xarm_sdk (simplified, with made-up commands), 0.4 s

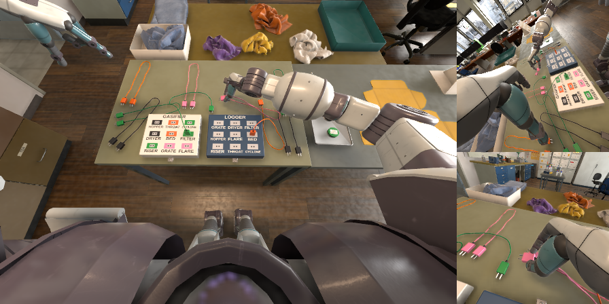R 645 9 76, 0 41 -91, 100 -4 -2, 9, tips 21 37 153, 24 76 155, 9 55 79. L 560 468 349, 0 0 -100, -26 97 0, 85, tips 22 14 152, 22 -129 153, 8 -54 93. Base. Head 0 69. Camera 91 0 697, 36 0 -93, 0 -100 0
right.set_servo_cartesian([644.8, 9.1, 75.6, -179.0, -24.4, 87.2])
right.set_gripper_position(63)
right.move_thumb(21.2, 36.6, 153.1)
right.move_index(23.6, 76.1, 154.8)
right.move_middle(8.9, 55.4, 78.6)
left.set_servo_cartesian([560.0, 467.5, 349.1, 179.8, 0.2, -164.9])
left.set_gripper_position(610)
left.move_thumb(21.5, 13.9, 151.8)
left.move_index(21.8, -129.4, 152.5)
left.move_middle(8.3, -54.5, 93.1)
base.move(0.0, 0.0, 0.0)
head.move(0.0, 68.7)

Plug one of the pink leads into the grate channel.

right.set_servo_cartesian([649.3, 10.1, 124.1, -178.7, -13.0, 101.1])
right.set_gripper_position(0)
right.move_thumb(23.4, 52.4, 149.1)
right.move_index(25.8, 62.1, 150.5)
right.move_middle(8.9, 55.5, 78.5)
left.set_servo_cartesian([560.0, 467.6, 347.9, 179.8, 0.2, -164.9])
left.set_gripper_position(609)
left.move_thumb(21.5, 13.6, 151.9)
left.move_index(22.6, -129.5, 152.5)
left.move_middle(8.4, -53.9, 93.5)
base.move(-0.1, 0.0, 0.0)
